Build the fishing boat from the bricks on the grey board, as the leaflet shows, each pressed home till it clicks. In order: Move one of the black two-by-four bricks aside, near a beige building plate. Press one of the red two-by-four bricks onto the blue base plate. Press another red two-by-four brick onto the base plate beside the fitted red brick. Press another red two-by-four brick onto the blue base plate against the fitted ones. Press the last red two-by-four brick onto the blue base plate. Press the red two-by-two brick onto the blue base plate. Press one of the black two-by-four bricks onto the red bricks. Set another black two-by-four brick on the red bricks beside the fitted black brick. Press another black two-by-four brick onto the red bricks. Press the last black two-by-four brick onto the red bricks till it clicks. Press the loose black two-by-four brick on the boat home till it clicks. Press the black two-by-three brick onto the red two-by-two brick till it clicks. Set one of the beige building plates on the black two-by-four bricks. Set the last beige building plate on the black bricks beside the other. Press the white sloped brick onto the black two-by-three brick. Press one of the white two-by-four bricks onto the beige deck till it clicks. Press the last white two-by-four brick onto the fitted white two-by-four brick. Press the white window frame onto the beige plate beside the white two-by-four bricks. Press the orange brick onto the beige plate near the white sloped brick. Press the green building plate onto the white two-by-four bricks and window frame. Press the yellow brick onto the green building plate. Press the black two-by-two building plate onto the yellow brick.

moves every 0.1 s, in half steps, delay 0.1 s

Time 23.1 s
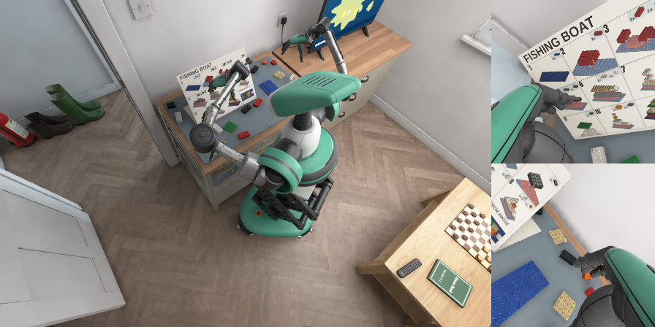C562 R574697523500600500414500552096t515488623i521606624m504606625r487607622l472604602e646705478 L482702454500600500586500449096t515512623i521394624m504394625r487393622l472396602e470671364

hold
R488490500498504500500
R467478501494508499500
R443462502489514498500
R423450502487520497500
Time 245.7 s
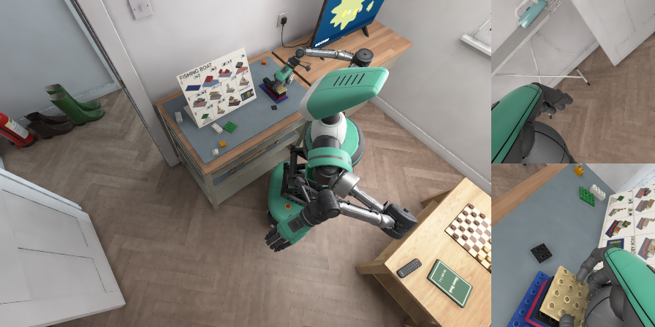C562 R564742508500600501420501440030t516517609i516578610m506545563r489543556l478542551e664689510 L544697287500600500586500551096t515512623i521394624m504394625r487393622l472396602e641686295

R500512500515500501500
R502518500
R500518500
R500514500t501513496i502488497
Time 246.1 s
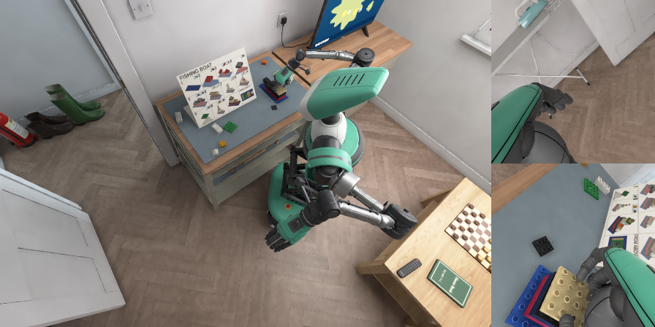C562 R564746509499600509420505440030t516517609i516578610m506545563r489543556l478542551e664687509 L544697287500600500586500551096t515512623i521394624m504394625r487393622l472396602e641686295

R500506500
R500504502e502508502
R501504504
R501504506
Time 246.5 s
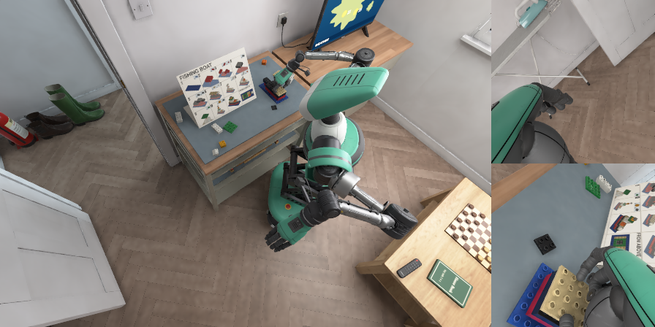C562 R564746509499600509420504440030t517517608i516579610m506545563r489543556l478542551e665689509 L544697287500600500586500551096t515512623i521394624m504394625r487393622l472396602e642686295

R502504510
R502504510
R500504510500500500500
R500504508498500500500
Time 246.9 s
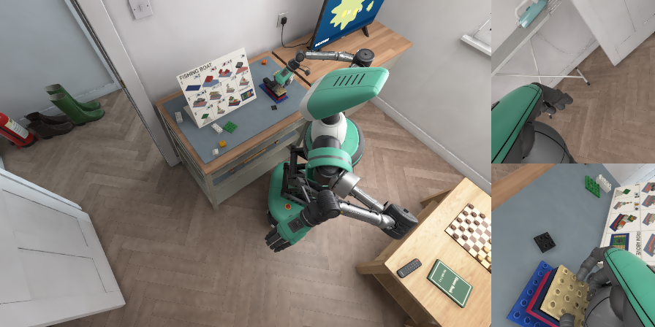C562 R564746510499600509420504440030t517517608i516579610m506545563r489543556l478542551e665689509 L544697287500600500586500551096t515512623i521394624m504394625r487393622l472396602e642686295

R499506506494500501500
R501508504492500500500
R501510504492500500500
R500514502492502500500
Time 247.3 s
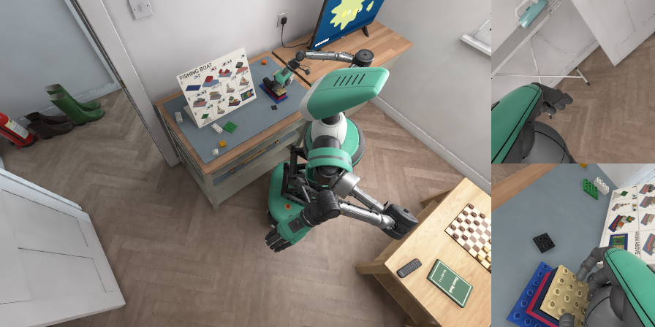C562 R564747510497600504420500440030t517517608i516579610m506545563r489543556l478542551e665690509 L544697287500600500586500551096t515512623i521394624m504394625r487393622l472396602e642686295

R500518500
R502524500
R500528500503498493500t500512499i501486496
R500532498506498489500
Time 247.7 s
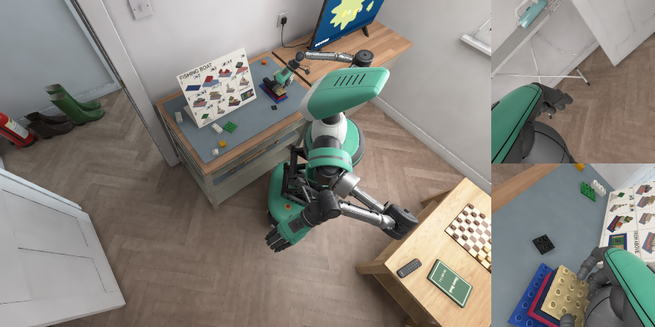C562 R565748510497600502420498440031t516517607i516580608m506545563r489543556l478542551e664690510 L544697287500600500586500551096t515512623i521394624m504394625r487393622l472396602e642685295

R498534498507500486500
R500534498507500486500
R500530500504498489500
R502530502
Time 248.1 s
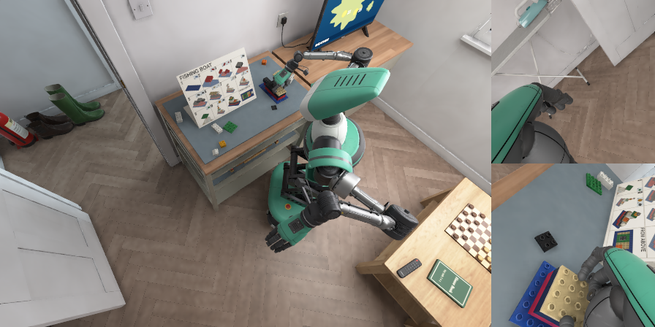C562 R564748510504600507420507441032t516515607i516577605m506545563r489543556l478542551e661688512 L544698286500600500586500551096t515512623i521394624m504394625r487393622l472396602e642685295

R505530503493498506500i501490501
R507530503487498515500
R507532505484498520500
R505534503484498520500
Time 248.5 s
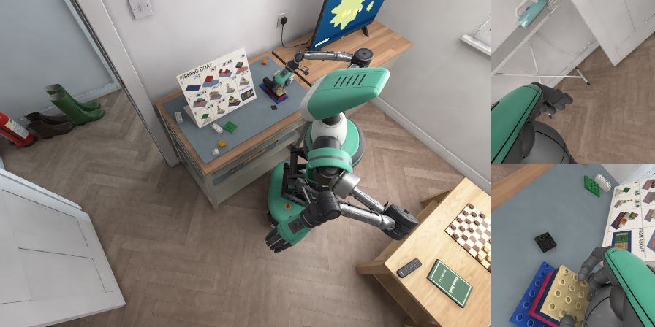C562 R565748510495600501420496441030t515517607i516579608m506545563r489543556l478542551e665691509 L544697286500600500586500551096t515512623i521394624m504394625r487393622l472396602e642686295

R502532502488498513500i502486498
R498532500493498504500
R496532499499496494500
R493530497504496489500
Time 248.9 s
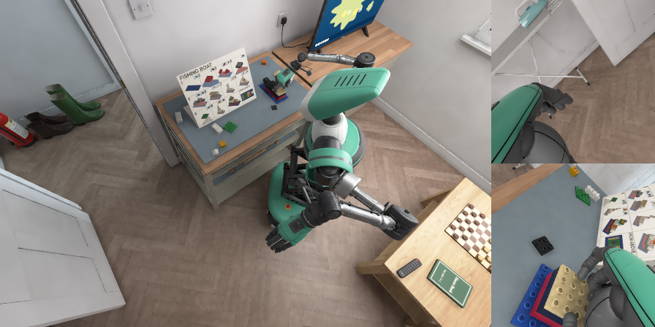C562 R565748510491600498419492441029t514519606i515580609m506545563r489543556l478542551e666691508 L544697286500600500586500551096t515512623i521394624m504394625r487393622l472396602e642686295

R496530499502498491500
hold
hold
R500518500498498500500
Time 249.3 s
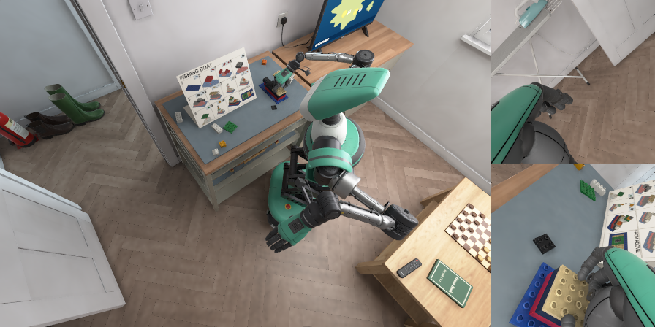C562 R565748510496600501419497441031t515517607i516579607m506545563r489543556l478542551e665690509 L544697286500600500586500551096t515512623i521394624m504394625r487393622l472396602e642686295

R500506498500500500500
R500502498
R502498500
Rt501509500i501492499m500499502r500499502l501500501
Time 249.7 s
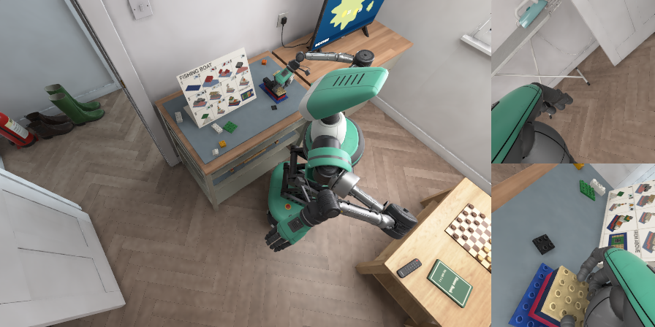C562 R564748510496600502419498441030t515516608i516578609m506545563r489543556l478542551e665690508 L544697287500600500586500551096t515512623i521394624m504394625r487393622l472396602e641686295

R500500500t500501502i500498502m500498507r500499503l501499503
Rt500496503i499504504m500499507r500498508l501498507
Rt500495503m500499508l500498504
Ri499506503m500500506
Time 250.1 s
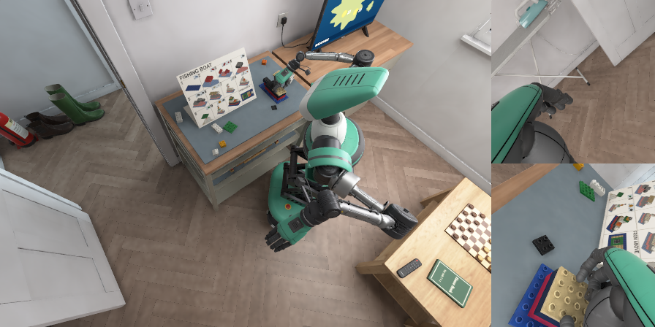C562 R564747509496600502419498441030t514515610i516577611m506544571r490541563l478540557e665690508 L544697287500600500586500551096t515512623i521394624m504394625r487393622l472396602e642686295

R500500500t500494502i499507502r500499503l500500502
R500482502t500494502i499508502r500500502
R500464508500498500500t501496500i499508501r500500501
R504464540500496500500t501501498l501500501
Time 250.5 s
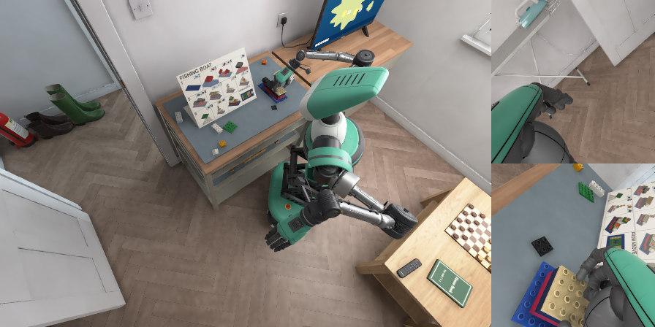C562 R565744510496600502420498441038t515510612i515582613m506544575r490541566l478540559e665690508 L544697287500600500586500551096t515512623i521394624m504394625r487393622l472396602e642686295

R508476576498492498500t501503498
R511490602498490498500t500502499i500501499
R511498614500490498500i500499499
R512500616500490498500i500498499
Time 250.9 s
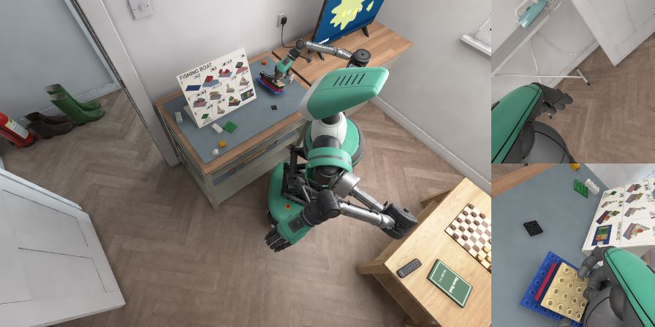C562 R567741530497600501424498436037t515513610i515585612m506544575r490541566l479540559e660692514 L544697287500600500586500551096t515512623i521394624m504394625r487393622l472396602e642686295

R513502614499490496500i500497499
R512506608501490496500i500497499
R510514598501490496500i500497499
R508526568502492498500i500497499
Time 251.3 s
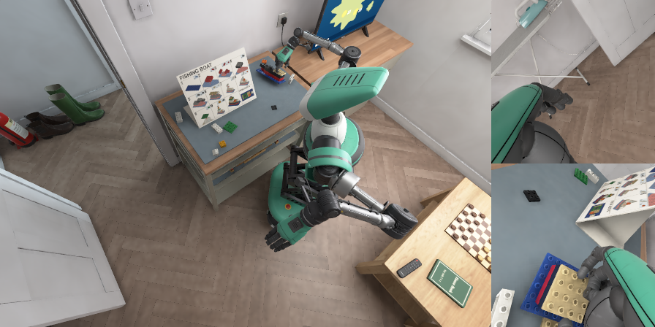C562 R569742553499600499429499430036t515513610i515583611m506544575r490541566l479540559e649694522 L544697287500600500586500551096t515512623i521394624m504394625r487393622l472396602e642686295

R506534538502496498500
R503522516i500498500
R501506504
hold
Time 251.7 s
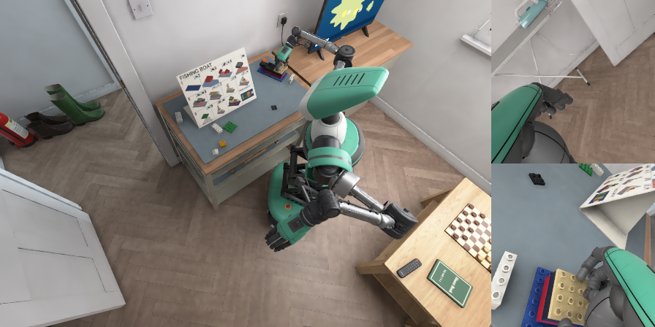C562 R569746559500600500430500428034t515513610i515580611m506544575r490541566l479540559e646695524 L544697287500600500586500551096t515512623i521394624m504394625r487393622l472396602e642686295

hold
R491482514500516500500i500500501
R480464531500536500500
R463460557500556500500
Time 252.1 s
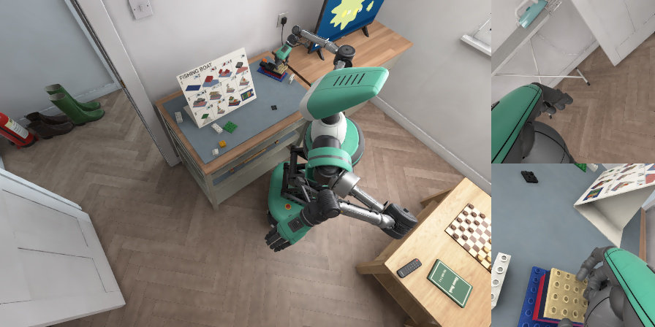C562 R567743562500600500422500438035t515513610i515580611m506544575r490541566l479540559e645694524 L544697287500600500586500551096t515512623i521394624m504394625r487393622l472396602e642686295

R449470578500570500500
R439484592502578500500
R440494594502576502500
R449498578502564502500
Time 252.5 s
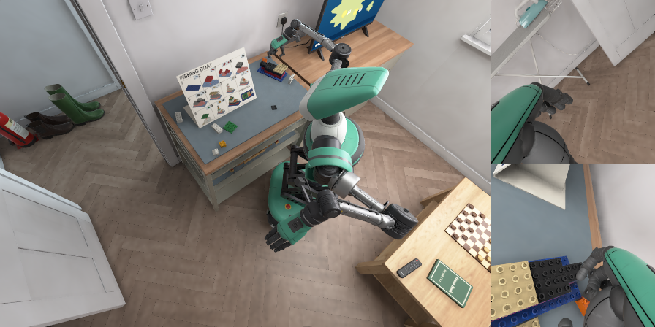C562 R554739582500600499400500493035t515513610i515580612m506544575r490541566l479540559e637694527 L544697287500600500586500551096t515512623i521394624m504394625r487393622l472396602e642686295

R463500557502548502500
R480500531502526502500
hold
hold
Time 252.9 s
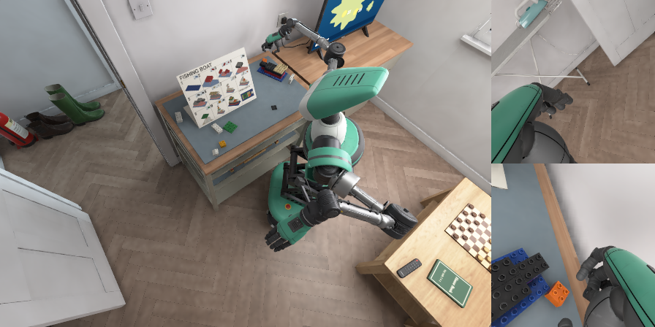C562 R550739588500600500400500509035t515513610i515580612m506544575r490541566l479540559e633695529 L544697287500600500586500551096t515512623i521394624m504394625r487393622l472396602e642686295

hold
B502502498
B506508493
B513517485
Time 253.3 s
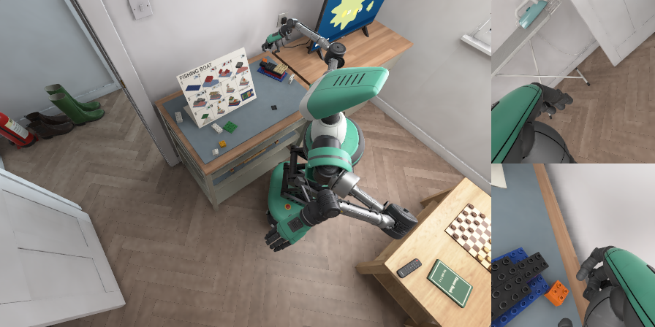C562 R551739588500600500401500510035t515513610i515580612m506544575r490541566l479540559e633695528 L542697287500600499586500550096t515512623i521394624m504394625r487393622l472396602e639686294

B520525477
B527533470
B532539464
B536544459
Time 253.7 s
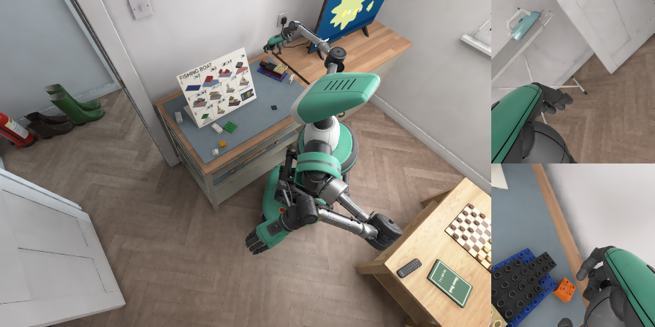C562 R554739581500600500402500519035t515513610i515580612m506544575r490541566l479540559e631695515 L520697283500600500590500543096t515512623i521394624m504394625r487393622l472396602e617686282

B539548455
B542550453
B543551452
B543550452
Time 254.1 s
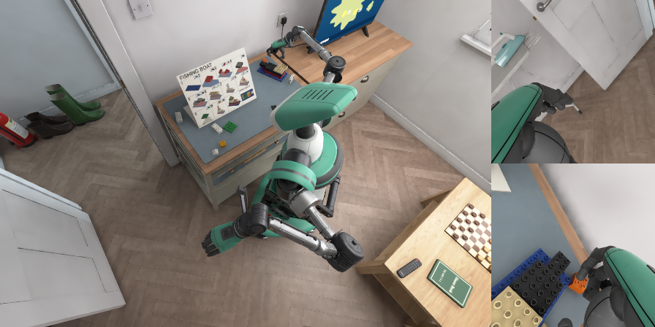C562 R558738572500600500405500532035t515513610i515580612m506544575r490541566l479540559e625695495 L482697281500600500595500530096t515512623i521394624m504394625r487393622l472396602e579686266

B541549454
B537545458
B533540462
B528534468
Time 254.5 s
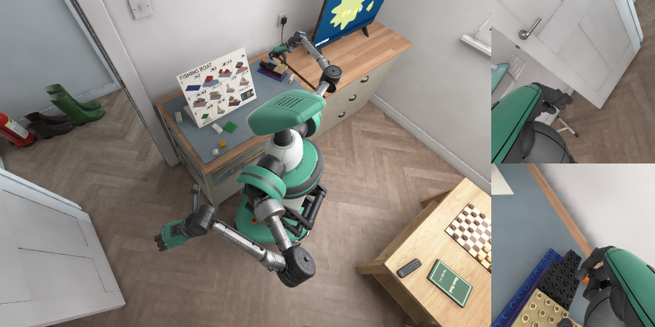C562 R561738561500600500411500545035t515513610i515580612m506544575r490541566l479540559e618695478 L445697284500600500599500516096t515512623i521394624m504394625r487393622l472396602e542685257

B522528475
B515520482
R504500501 B509511489
hold
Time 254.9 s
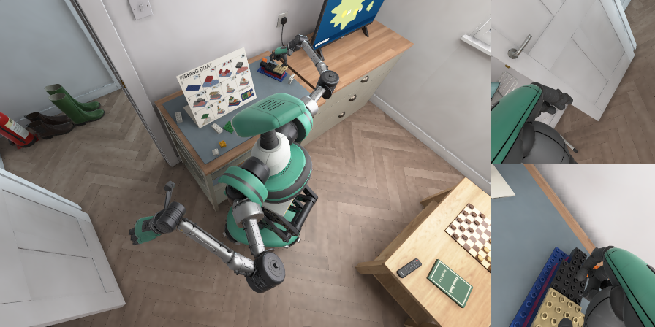C562 R561738558500600500413500549035t515513610i515580612m506544575r490541566l479540559e614695471 L432698287500600500599500511096t515512623i521394624m504394625r487393622l472396602e525685254

hold
hold
hold
hold
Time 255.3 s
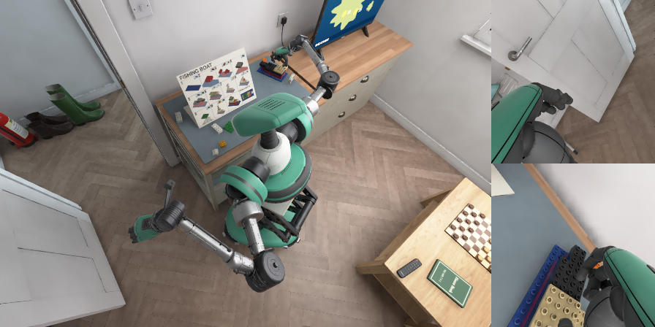C562 R562739558500600500413500549035t515513610i515580612m506544575r490541566l479540559e614695471 L433697287500600500599500511096t515512623i521394624m504394625r487393622l472396602e525686255

hold
hold
hold
R508506500
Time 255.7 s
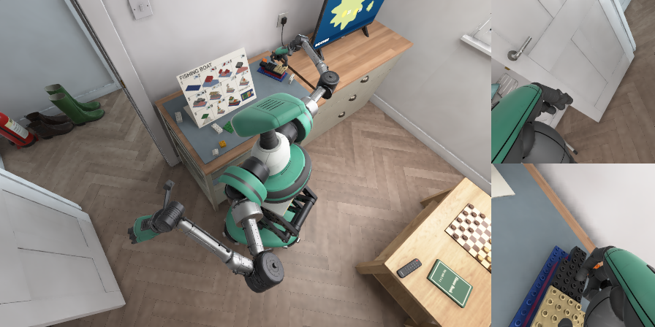C562 R562739558500600500413500549035t515513610i515580612m506544575r490541566l479540559e614695471 L433697287500600500599500511096t515512623i521394624m504394625r487393622l472396602e525686254

R515512501
R513520501500502500500
R506526501
R502518500
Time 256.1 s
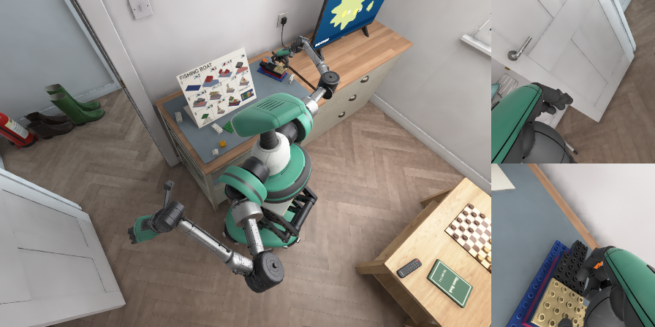C562 R564743559500600500413500550035t515513610i515580612m506544575r490541566l479540559e614695470 L433697287500600500599500511096t515512623i521394624m504394625r487393622l472396602e525686254

hold
R500500500
hold
Rt500499502i500502502
R506502499
R511506496500500502500
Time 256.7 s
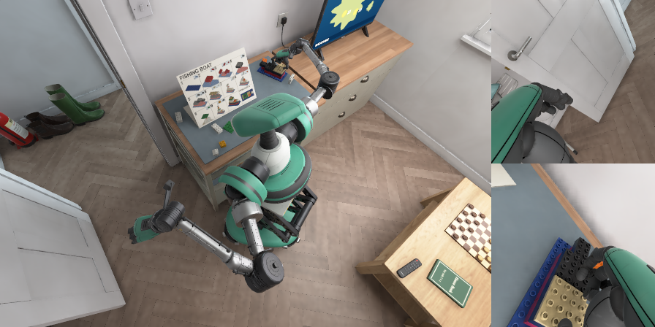C562 R564744559500600500413500550036t515512612i515582613m506544575r490541566l479540559e614695470 L433697287500600500599500511096t515512623i521394624m504394625r487393622l472396602e525686254

R511512496
R506516499
R500516500
R498512500
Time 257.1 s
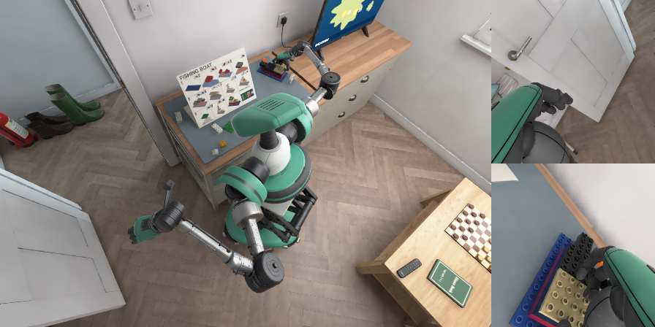C562 R566747558499600500413499550037t515512612i515582614m506544575r490541566l479540559e615695469 L433697287500600500599500511096t515512623i521394624m504394625r487393622l472396602e525686254

R500508500
hold
hold
Rt500503496i500497496
R500502500500500500500t501509494i501491494
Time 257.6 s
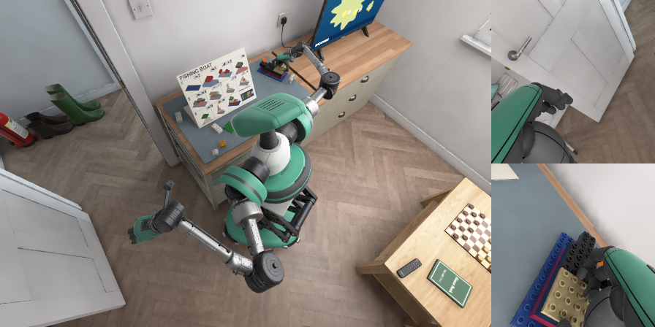C562 R566748558499600500413499550037t515512612i515583613m506544575r490541566l479540559e615695469 L433697287500600500599500511096t515512623i521394624m504394625r487393622l472396602e525686254

Rt501511496i500495499
R500498500t500503501m500500499
Rt499505501i501491501m500500497r500500497l500500498
Rt499507500i501489499
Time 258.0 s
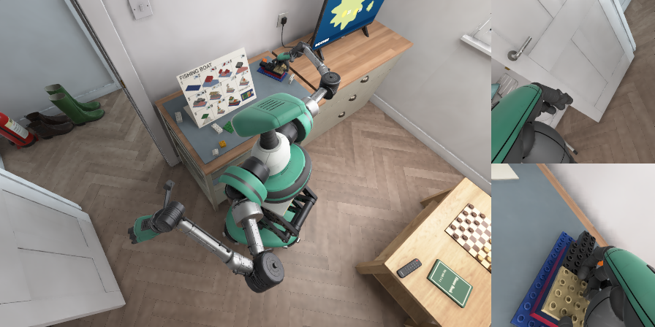C562 R566748558498600501413498550034t516514610i515583612m506544574r490541566l479540559e615695469 L433697287500600500599500511096t515512623i521394624m504394625r487393622l472396602e525686254

Rm500500497r500500497l501500497
R500500500t500509498i501493499m500500497r500500497
Rm500500497l501501498
R494500493m500500497r500500497l500500498
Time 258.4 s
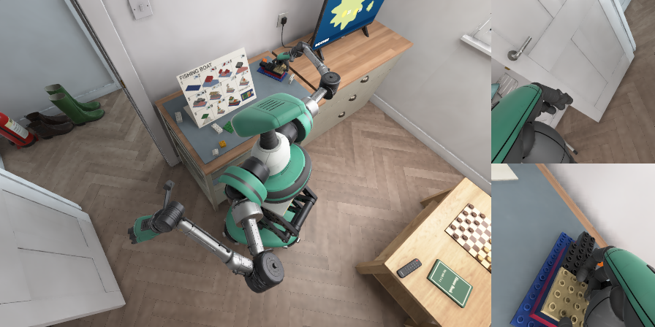C562 R566748558498600500414498550033t516514611i515579611m506544570r490540562l479540556e615695469 L433697287500600500599500511096t515512623i521394624m504394625r487393622l472396602e525686254

R488498482
R479498468500502500500m500500497r500501497l500500498
R475498458500504500500
R473498446500508500500m500500497r500501497l500501498
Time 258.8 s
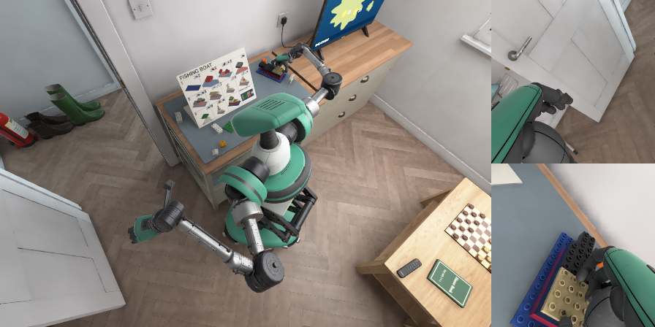C562 R563748553498600501414498551033t516514611i515579612m506544566r490541559l478540553e619692465 L433697287500600500599500511096t515512623i521394624m504394625r487393622l472396602e525686254

R473500438500512500500
R478500431500516500500t500505499m500501498r500501498
R483500426500520500500l500501499
R493498426498522500500m500501499r500502499
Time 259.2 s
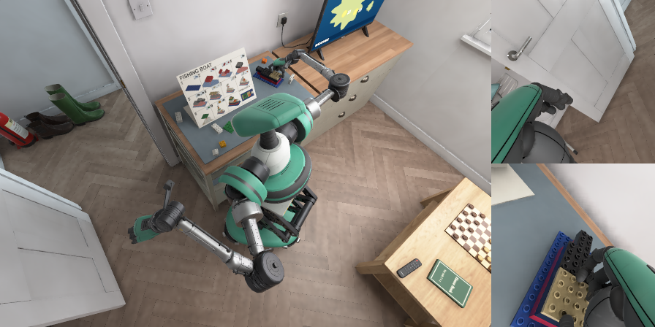C562 R558747540499600501420498560030t515516610i515578612m506544564r490542556l478541552e625685455 L433697287500600500599500511096t515512623i521394624m504394625r487393622l472396602e525686254

R501498426498522500500
R508498431500522500500
R511498436500522500500
R513498446498518502500e508468451
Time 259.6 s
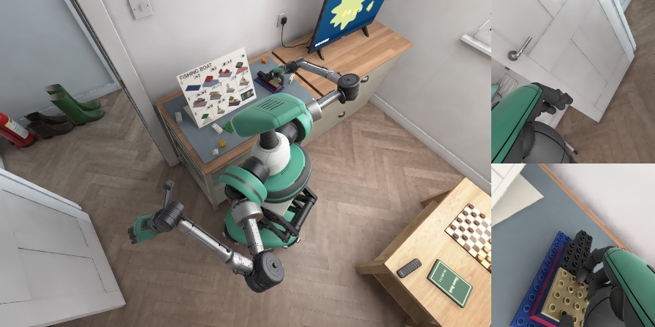C562 R559748524499600502432498573030t515516610i515578612m506545563r490543556l478542551e629674443 L433697287500600500599500511096t515512623i521394624m504394625r487393622l472396602e525686254

R511498457498514502500e506478460
R509498474500510500500e503486475
R506500489t501504500i501495499e500492488
R504500497t500501500i500498500
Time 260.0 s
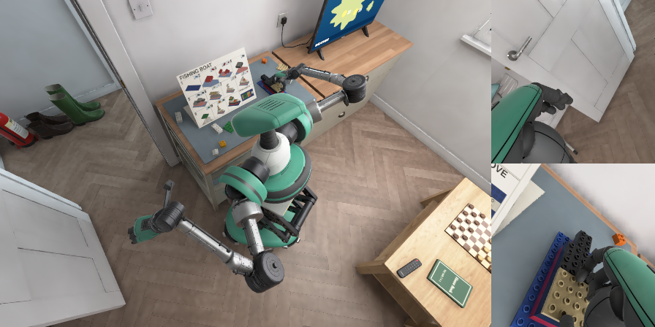C562 R561747516499600502439498579030t515516610i515578612m506545563r490543556l478542551e629671437 L433697287500600500599500511096t515512623i521394624m504394625r487393622l472396602e525685254

Rt500500501i500501501
Rt499498502i500501502
Rt499498504i500502504
R500500500t500497505i500503505
